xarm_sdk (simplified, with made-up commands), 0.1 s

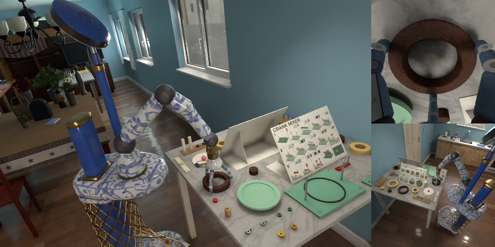R 483 101 27, 0 1 -100, 20 98 1, 142, tips 0 -83 145, 70 41 146, -70 40 146. Base. Camera 706 -952 876, -28 87 -41, 96 23 -16
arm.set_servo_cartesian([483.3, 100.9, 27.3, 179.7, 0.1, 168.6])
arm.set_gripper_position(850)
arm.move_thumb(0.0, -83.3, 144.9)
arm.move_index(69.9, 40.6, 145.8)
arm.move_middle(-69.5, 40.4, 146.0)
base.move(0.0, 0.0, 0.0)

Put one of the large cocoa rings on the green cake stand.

arm.set_servo_cartesian([483.0, 100.8, 27.1, 179.7, 0.1, 168.6])
arm.set_gripper_position(771)
arm.move_thumb(0.0, -78.3, 146.9)
arm.move_index(54.9, 31.6, 150.8)
arm.move_middle(-54.5, 31.4, 151.0)
